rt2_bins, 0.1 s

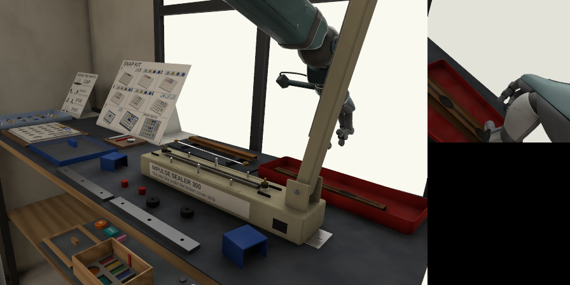R -112 -759 118, -9 1 -100, -12 -99 0, 26, tips 18 20 115, 16 78 119, 6 44 87. Base. Camera -344 -83 310, 63 -72 -28, -74 -67 3

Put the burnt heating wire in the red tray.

0 128 128 128 128 128 128 14 126 123 127 127 130 128 129 140 130 128 128 128
